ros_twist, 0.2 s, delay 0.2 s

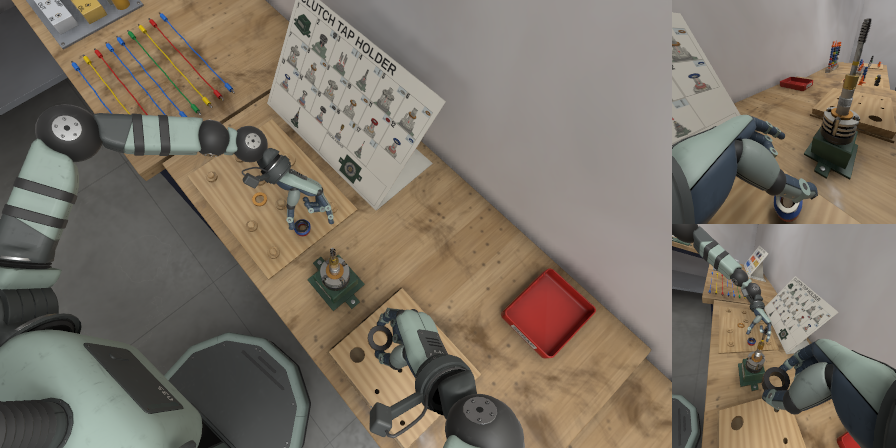R 402 -253 270, -25 37 -90, 83 56 0, 17, tips 12 19 104, 12 59 105, 5 38 53, -8 37 47. L 524 4 84, -49 -54 -69, -73 68 -1, 48, tips 13 3 104, 13 -80 105, 5 -36 62, -9 -34 55. Base. Camera 325 -253 847, 28 26 -93, 63 -77 -3

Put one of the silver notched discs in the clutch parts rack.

right_twist: {linear: {x: -0.001, y: -0.002, z: 0.000}, angular: {x: 0.00, y: 0.00, z: 0.00}}
right_gripper: {position: 0.002}
right_thumb: {thumb_x: 0.000, thumb_y: 0.000, thumb_z: 0.000}
right_index: {index_x: 0.000, index_y: 0.000, index_z: 0.000}
right_middle: {middle_x: 0.000, middle_y: 0.000, middle_z: 0.000}
right_ring: {ring_x: 0.000, ring_y: 0.000, ring_z: 0.000}
left_twist: {linear: {x: -0.070, y: -0.144, z: 0.013}, angular: {x: 0.02, y: -0.02, z: 0.02}}
left_gripper: {position: 0.048}
left_thumb: {thumb_x: 0.000, thumb_y: 0.000, thumb_z: 0.000}
left_index: {index_x: 0.000, index_y: 0.000, index_z: 0.000}
left_middle: {middle_x: 0.000, middle_y: 0.000, middle_z: 0.000}
left_ring: {ring_x: 0.000, ring_y: 0.000, ring_z: 0.000}
cmd_vel: {linear: {x: 0.000, y: 0.000}, angular: {z: 0.00}}
